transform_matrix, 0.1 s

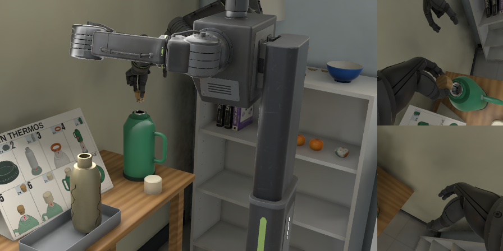R 446 -283 343, -1 0 -100, 98 -17 -1, 68, tips 12 -1 105, 20 79 105, 5 80 105, -8 34 55, -18 33 50. L 416 -99 317, 0 1 -100, -71 71 1, 29, tips 13 -17 104, 20 -59 105, 5 -59 105, -8 -36 47, -18 -35 43. Base. Camera -392 1389 828, 36 -87 -35, -92 -40 4
right matrix: 0.174 0.985 -0.014 0.446 0.985 -0.174 -0.002 -0.283 -0.004 -0.014 -1.000 0.343; gripper: 0.068; thumb: 0.012 -0.001 0.105; index: 0.020 0.079 0.105; middle: 0.005 0.080 0.105; ring: -0.008 0.034 0.055; little: -0.018 0.033 0.050
left matrix: -0.708 -0.707 -0.003 0.416 -0.707 0.708 0.008 -0.099 -0.003 0.008 -1.000 0.317; gripper: 0.029; thumb: 0.013 -0.017 0.104; index: 0.020 -0.059 0.105; middle: 0.005 -0.059 0.105; ring: -0.008 -0.036 0.047; little: -0.018 -0.035 0.043
base: 0.000 0.000 0.000

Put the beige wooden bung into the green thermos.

right matrix: 0.174 0.985 -0.014 0.446 0.985 -0.174 -0.002 -0.284 -0.004 -0.014 -1.000 0.343; ring: -0.008 0.034 0.056; little: -0.018 0.033 0.049
left matrix: -0.708 -0.707 -0.001 0.418 -0.707 0.708 0.007 -0.098 -0.004 0.006 -1.000 0.287; gripper: 0.015; thumb: 0.014 -0.033 0.100; index: 0.019 -0.052 0.103; middle: 0.006 -0.051 0.103
